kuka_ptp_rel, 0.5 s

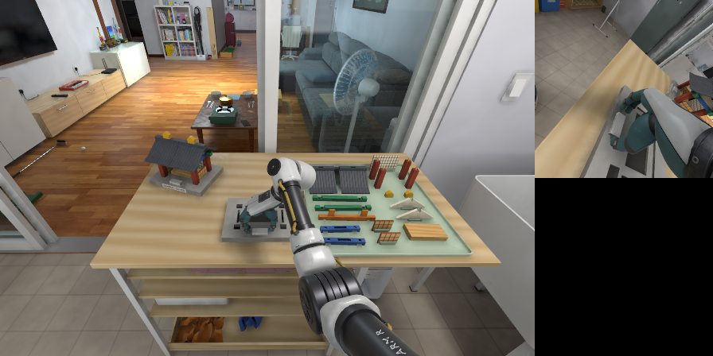R joints 47 3 66 38 -98 -67, 599 -150 44, 2 1 -100, 27 96 1, 56, tips 15 11 125, 24 82 125, 7 82 125, -10 42 57, -22 41 51. Torso joints 354. Base. Camera 94 -27 630, 77 -22 -60, -27 -96 1

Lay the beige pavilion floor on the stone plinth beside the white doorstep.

PTP_REL {A1 -6.97, A2 11.07, A3 15.71, A4 6.52, A5 -0.26, A6 15.53}
GRIP(60.0)
SET_ring({ring_x 0.1, ring_y -0.4, ring_z 4.9})
SET_little({little_x 0.4, little_y -0.9, little_z 6.0})
